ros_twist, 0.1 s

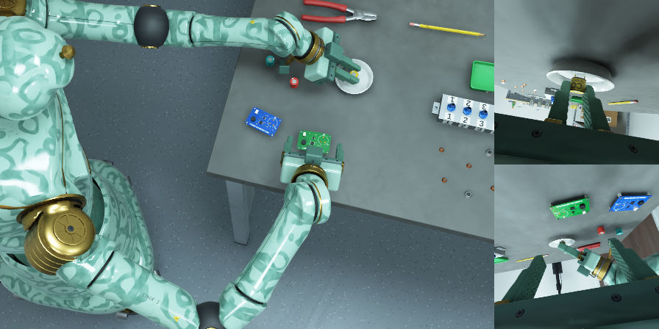R 623 -185 111, 37 66 -65, -87 49 0, 90. L 782 -29 31, 68 -38 -63, 49 87 0, 19. Camera 351 -617 1485, 9 30 -95, 94 -33 -2

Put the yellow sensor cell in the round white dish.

right_twist: {linear: {x: 0.000, y: 0.000, z: 0.000}, angular: {x: 0.00, y: 0.00, z: 0.00}}
right_gripper: {position: 0.090}
left_twist: {linear: {x: 0.000, y: 0.000, z: 0.000}, angular: {x: 0.00, y: 0.00, z: 0.00}}
left_gripper: {position: 0.034}
